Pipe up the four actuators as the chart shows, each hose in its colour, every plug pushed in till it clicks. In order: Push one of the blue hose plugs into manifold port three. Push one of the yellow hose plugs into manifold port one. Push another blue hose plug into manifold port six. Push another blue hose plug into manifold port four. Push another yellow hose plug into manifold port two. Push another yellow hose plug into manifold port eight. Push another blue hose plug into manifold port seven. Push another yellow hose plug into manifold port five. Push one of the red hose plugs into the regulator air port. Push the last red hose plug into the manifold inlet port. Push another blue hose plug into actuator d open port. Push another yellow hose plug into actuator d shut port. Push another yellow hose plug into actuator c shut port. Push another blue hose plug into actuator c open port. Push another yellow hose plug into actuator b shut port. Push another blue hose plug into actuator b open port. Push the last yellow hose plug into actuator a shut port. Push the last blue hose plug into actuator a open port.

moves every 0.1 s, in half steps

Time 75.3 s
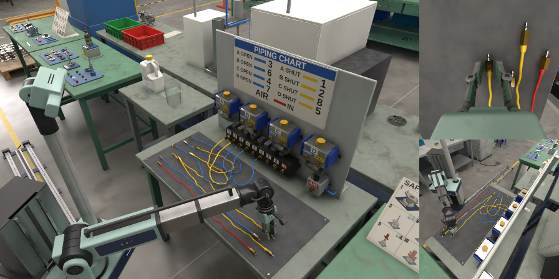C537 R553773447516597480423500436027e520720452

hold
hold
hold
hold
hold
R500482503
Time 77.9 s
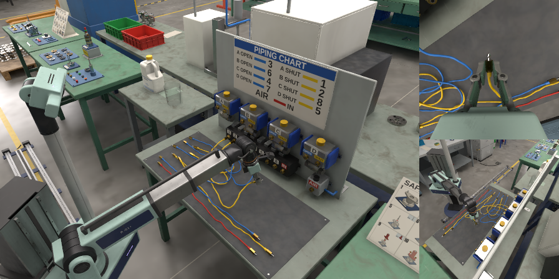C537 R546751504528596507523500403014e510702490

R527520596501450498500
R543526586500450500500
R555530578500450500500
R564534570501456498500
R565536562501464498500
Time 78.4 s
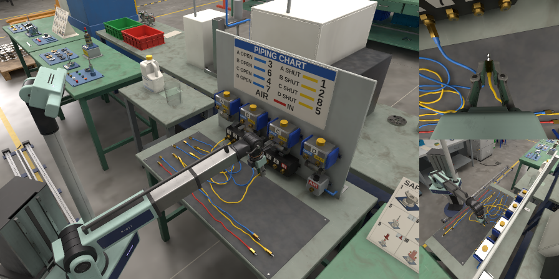C537 R555756523524596516557500418014e520706501

R558534552
R548526543
R529518527500496500500
hold
R506504505
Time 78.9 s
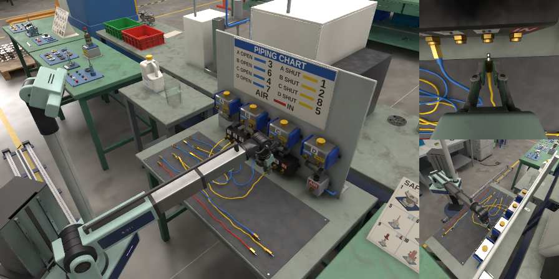C537 R563761531523596519564500424014e529710507

hold
hold
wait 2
R506498505
R512496510
R517498514
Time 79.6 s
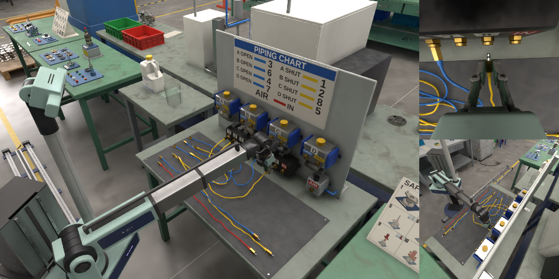C537 R564761532523596519564500424014e530710508

R520498517
R518500515
R518500515
R517500514
R517500514503500500500
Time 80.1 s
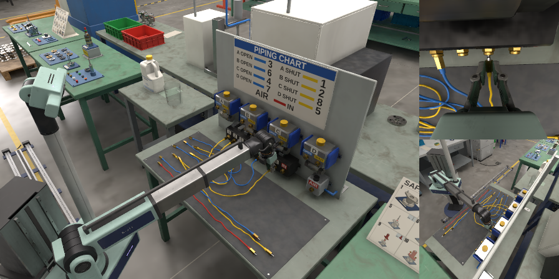C537 R568761534522596519565500424014e534710511

hold
R512498507
hold
hold
R512498507
R517498511501500496500
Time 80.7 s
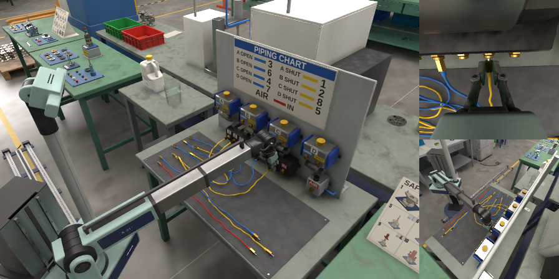C537 R568761535521596519565501424014e535710512

R520498514
R521498515504500495500
hold
hold
hold
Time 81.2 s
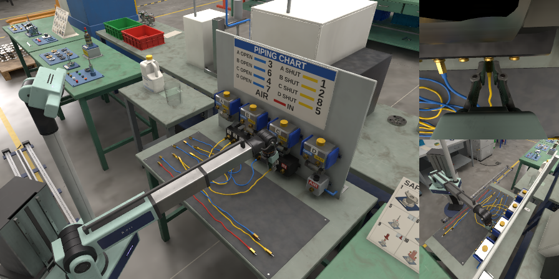C537 R570761536521596519565501424014e536710513

R509500505501500496500
R503498500500500497500
R500498497
R498498496
hold
hold
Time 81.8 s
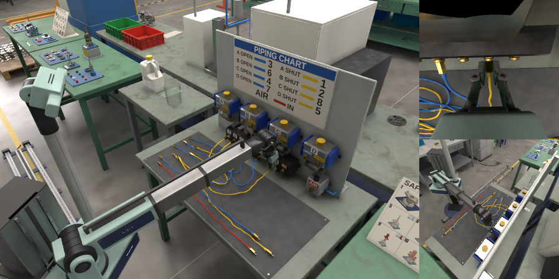C537 R569761536522596519565500424014e536710512

R497498497500500500513
hold
hold
R498500499
R495492496
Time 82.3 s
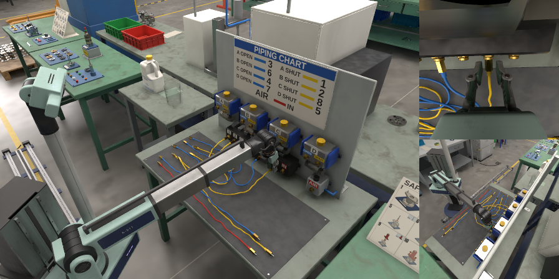C537 R569761535522596519565500424027e535710512

R491474492
R483450483500506500500
R474428475500512500500
R465422458500524500500
R459430437500534500500
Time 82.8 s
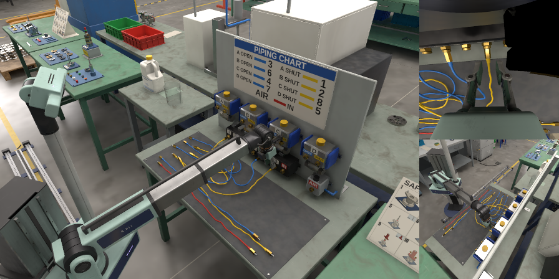C537 R566751532523596518561500421028e531702509

R457448414499544502500
R460466398499548502500
R462480390499550502500
R465490387500550500500
R466496385500550500500
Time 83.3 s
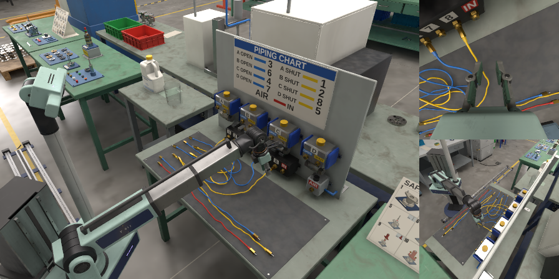C537 R557744511527596509530500405028e521695496

R466498382499550502500
R464502384500550503500
R466502382500550503500
R467504384499550502500
R466504385499550502500
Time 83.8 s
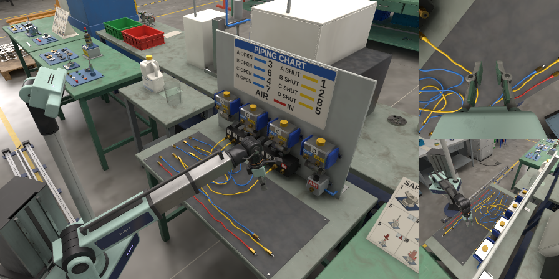C537 R550744488528596500497501400027e513696480

R467504384499550502500
R464506384499550502500
R466508382499550502500
R464512384499550502500
R466520385500550500500
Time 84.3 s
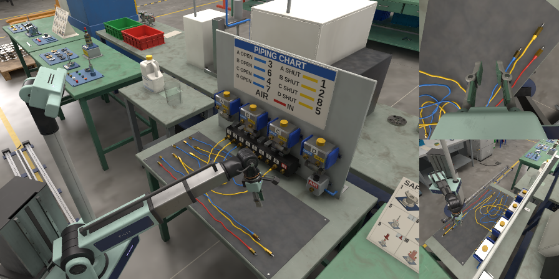C537 R544746466525596491464500407027e507697464

R468532389502550501500
R470548402502550501500
R476566420500548503500
R482572443499540502500
R488570464499528502500
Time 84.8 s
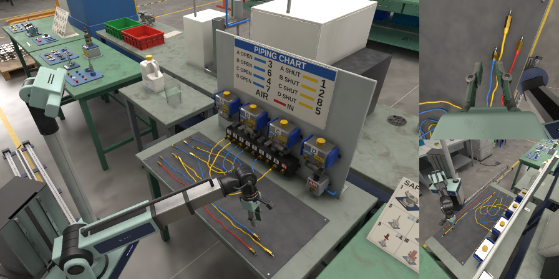C537 R539757449520597484437500423028e504706452

R494552482
R496532492500508500500
hold
hold
hold
hold
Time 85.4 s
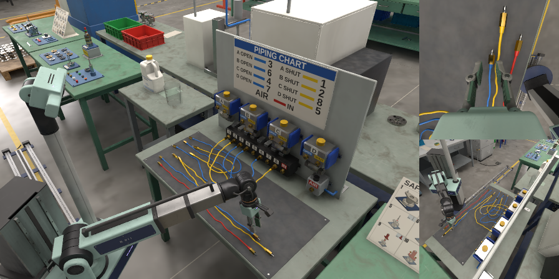C537 R538762447519597483433500426028e503711450

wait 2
R509506489500504500472
R518512476500510500500
R528524461500516500500
R534532453500520500500
R533540455500518500500
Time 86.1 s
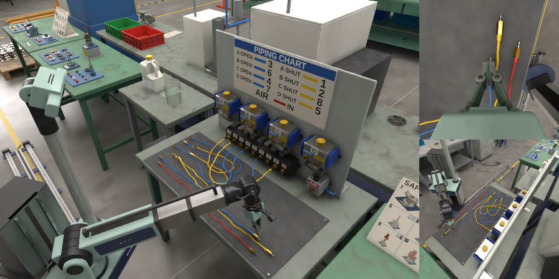C537 R541765443518597482428500431000e507714447

R529544462500514500500
R519542474
R511536483500504500520
R504522493
hold
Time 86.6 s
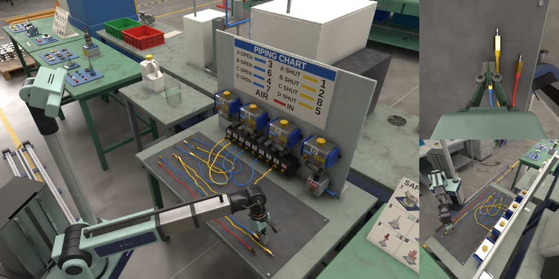C537 R545772437517597481424500435000e511720443

hold
hold
hold
R500500500500500500510
hold
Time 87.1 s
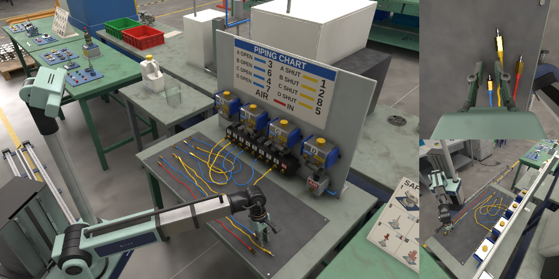C537 R545773437517597481424500435030e511721443

hold
hold
R499500502
R491500511
R481500523
R470500535
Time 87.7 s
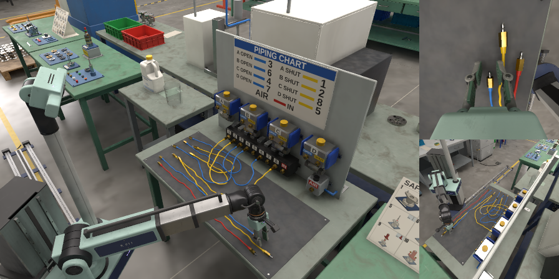C537 R544773438517597481424500435030e510720444

R465500541
R466502537
R472504534
R481504523
hold
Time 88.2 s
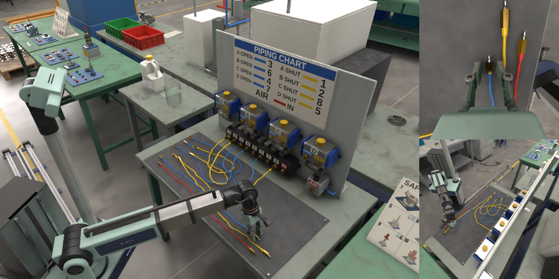C537 R538773445517597480424500435030e505721450

R495502506
R497502503500500500470
hold
hold
hold
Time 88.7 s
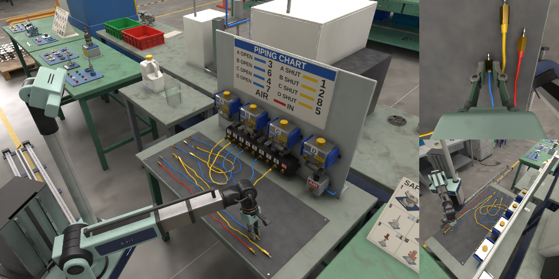C537 R537773446517597480424500435014e504721450

hold
hold
R500482503
R502462507500498500500
R500434518500486500500
R500418531500472500500
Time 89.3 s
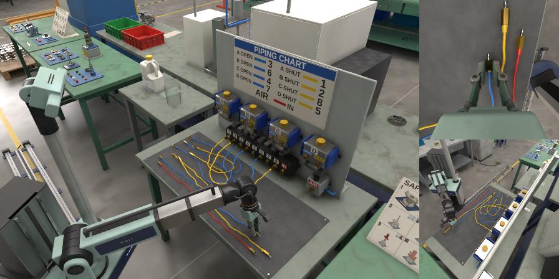C537 R538767448518597481426500433014e504717451

R498414553500460500500
R496422570500454500500
R496436586500450500500
R496448598500450500500
R495462605500450500500
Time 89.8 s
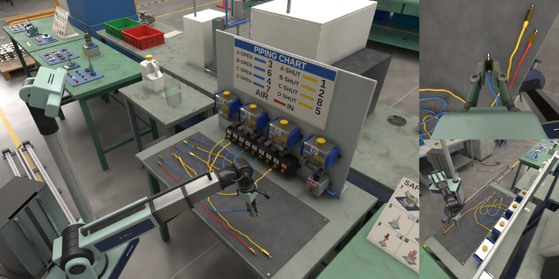C537 R537753462523597487450500413014e502705460

R496472611500450500500
R494482613500450500500
R496490614500450500500
R495494615500450500500
R496498614501450498500
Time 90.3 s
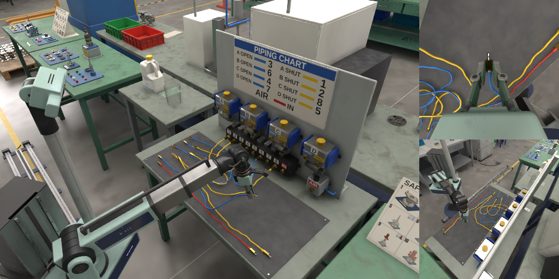C537 R536750484526596495482499402014e500701475

R497500615501448498500
R497502615501448498500
R500504615500450500500
R503504615500450500500
R509506614500450500500
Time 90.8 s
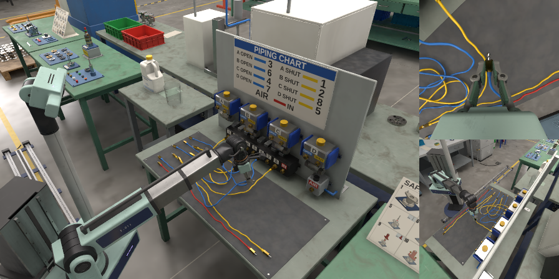C537 R536751507526596504517499401014e500701490

R514508614502450501500
R521512612503450500500
R531518607503450500500
R544526597501450498500
R559534586500450500500
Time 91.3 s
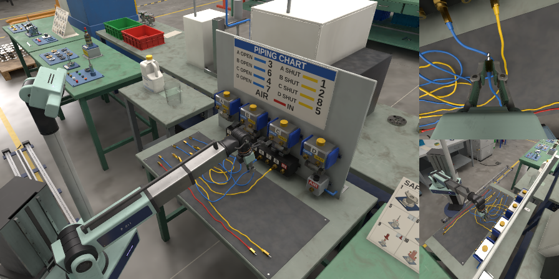C537 R542754527524596513548500413014e507703505

R568536578500456500500
R571538568500464500500
R562534557
R549528544501488498500
R531516526
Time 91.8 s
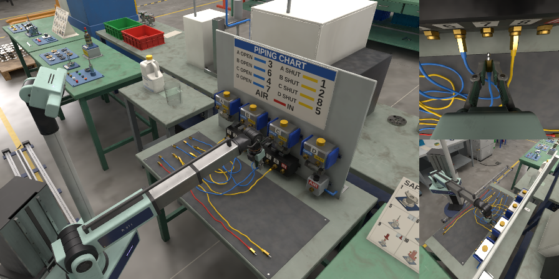C537 R554760539521596517564500424014e521709515

R515508513
R506504505
hold
hold
hold
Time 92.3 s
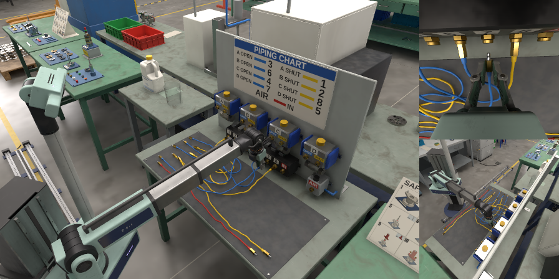C537 R555761540521596518565500424014e523710516

hold
R506498505
R512498510
R517498514499502502500
R520500517
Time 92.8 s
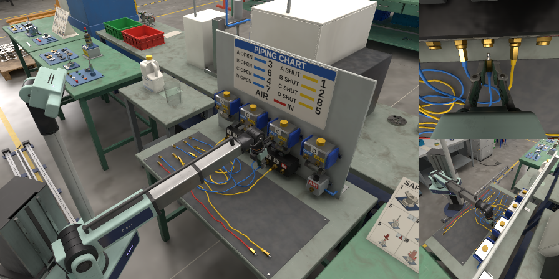C537 R557761542521596517564500424014e524710518

R518500515
R518500515500500500500
R517500514
R515500513501500498500
R515498510
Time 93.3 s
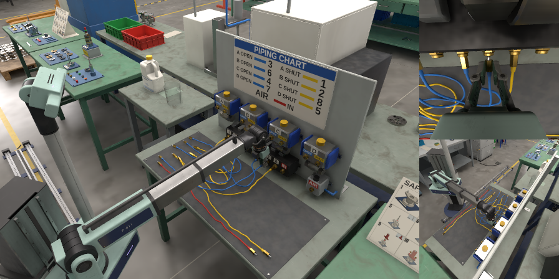C537 R560761544520596517564500423014e528710521

hold
hold
R512498507503500497500
R517498511
R520500514504500495500
R521500515
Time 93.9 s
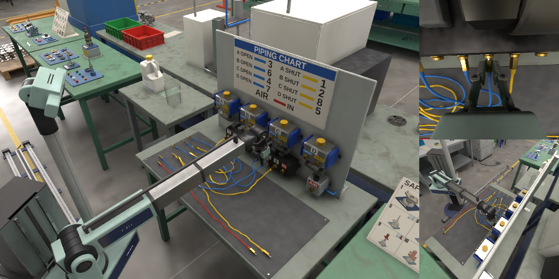C537 R560761545520597517564500424014e529710521

hold
hold
hold
R509500505503500497500
R503498500501500498500
R500498497
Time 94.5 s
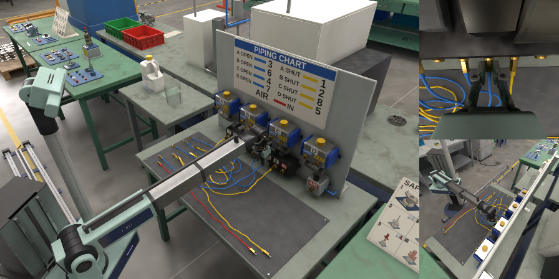C537 R561761545520596517565500424014e529710522

R498498496
hold
hold
R497498497500502500513
hold
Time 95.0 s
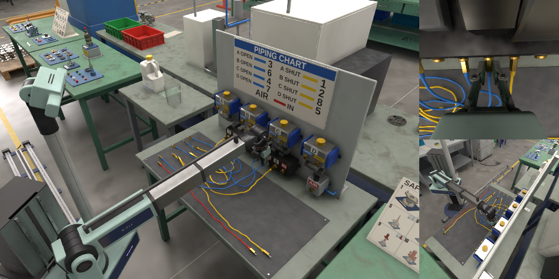C537 R561761545520596518564500423022e529710521

hold
R498502499
R495492496
R491474492
R483448483500504500500
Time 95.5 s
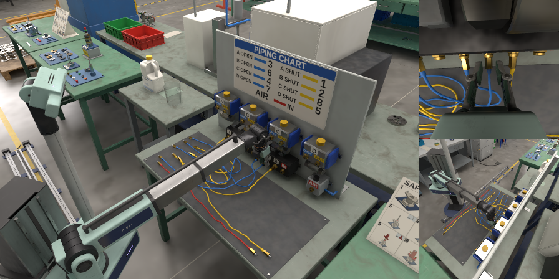C537 R560759544521596518564500423027e528709521

R473424473500512500500
R467420449500522500500
R466428419500534500500
R472450390500542500500
R477468371499548502500
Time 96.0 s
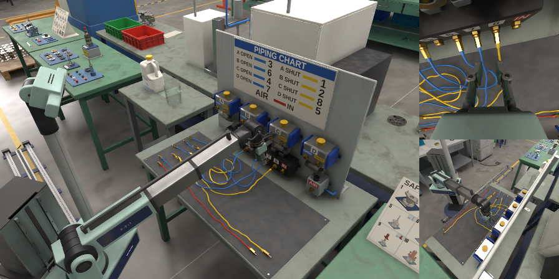C537 R554746531524596514549500413027e521697512

R484482364499550502500
R486490361499552502500
R488496359500550500500
R489498358500550500500
R489502358500550500500
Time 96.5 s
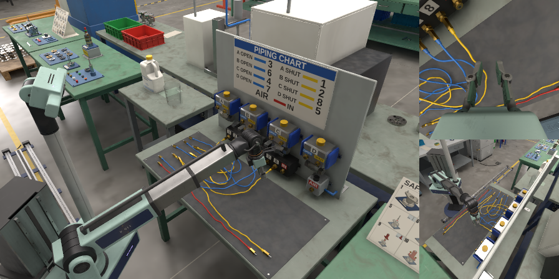C537 R552744507526596506520501402027e516695492

R489502358499552502500
R489502358497552500500
R489502360499550502500
R489504358499550502500
R489504358500550500500
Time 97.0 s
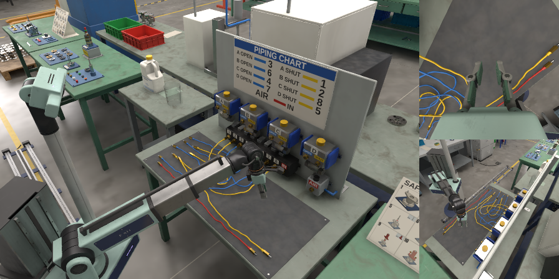C537 R549745476525597496482500402027e513696472

R490504359498550499500
R489504360498552499500
R488508359499552502500
R488512359499552502500
R489520360499550502500
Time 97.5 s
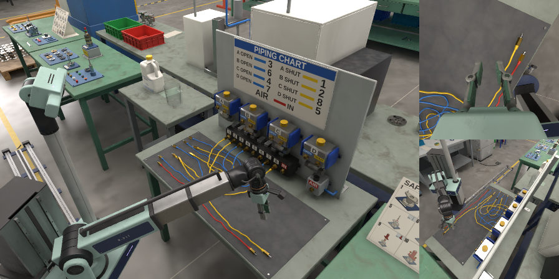C537 R547746451523597488453500412027e511697452

R489532363500550500500
R491548377500548500500
R491564399500546500500
R494570427499538502500
R495568454497526500500
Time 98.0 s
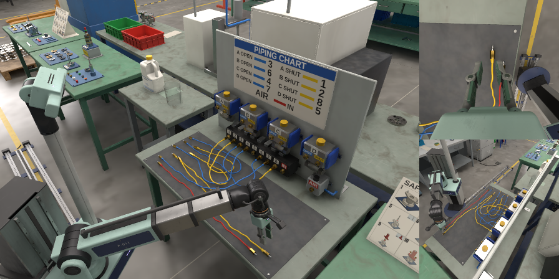C537 R546755429518597482428500431027e511705435

R498552475498516499500
hold
hold
hold
R500502500
hold
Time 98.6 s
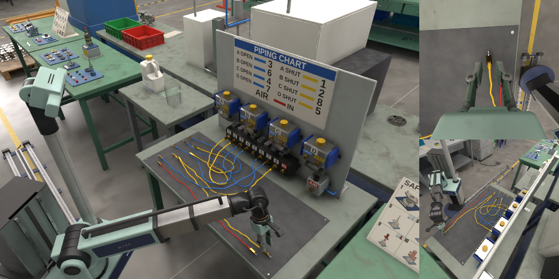C537 R545762426517597480423500436027e511711433

hold
hold
R500516500500498500500
R501532498500496500500
R501550498
R503556500500496500500
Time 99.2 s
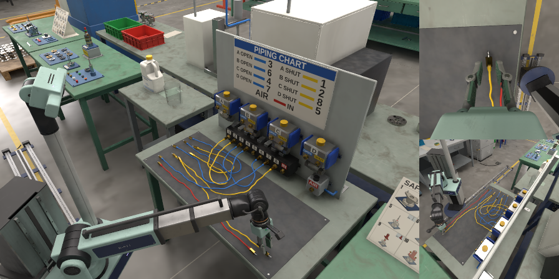C537 R545767425517597480424500435027e511715433

R501550498
R503540500
R501524498
R500514500
hold
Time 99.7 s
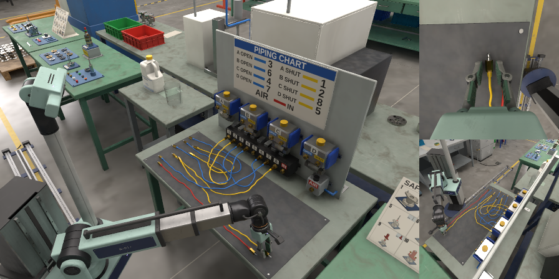C537 R546773425517597480425500434027e511721433

R500502500500500500472
hold
hold
hold
hold
hold
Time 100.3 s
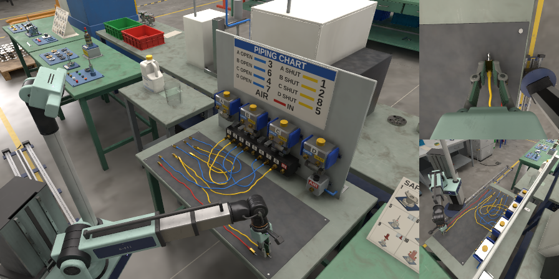C537 R546773425517597480425500434014e511721433

R500482503
R499462510500496500500
R492434528500486500500
R487418549500476500500
R481416578500466500500
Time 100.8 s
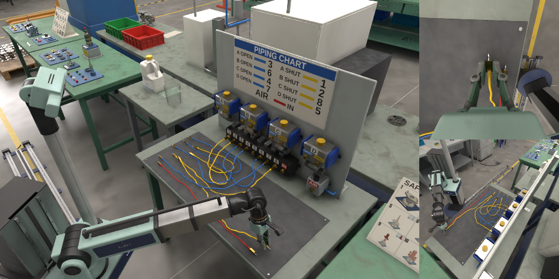C537 R545763430519596482430500428014e510714435

R475422602500460500500
R471438619499456502500
R468450632500454500500
R468464638500452500500
R465472641500452500500
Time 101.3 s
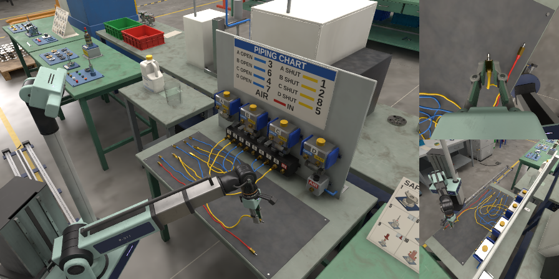C537 R539752454524596488454500411014e503704452

R464480642502454501500
R466488644502454501500
R466492644502454501500
R466496644500454500500
R464498645500454500500
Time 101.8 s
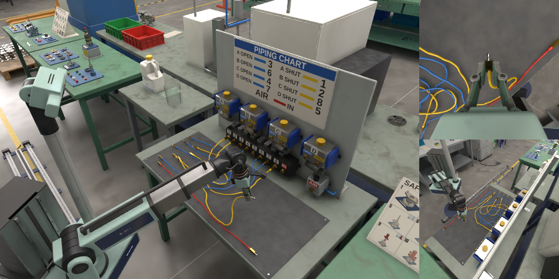C537 R533750482526596495484499401014e497701472

R464500645501454498500
R467502645503454500500
R469502643503454500500
R472502646500454500500
R473504647500454500500
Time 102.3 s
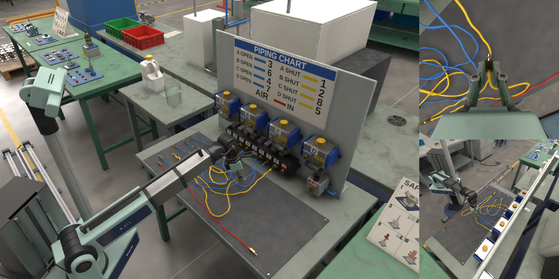C537 R527750507527596503512500401014e492701492

R476506647500454500500
R482508646502452501500
R487510646503452500500
R499514645503454500500
R522524636501454498500
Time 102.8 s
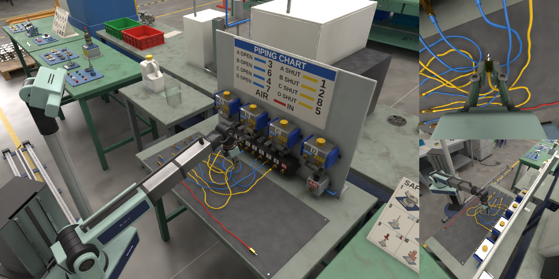C537 R524752538524596512545500411014e491702514

R545534624500456500500
R566540605500462500500
R571540586500470500500
R565536565503480500500
R552528547
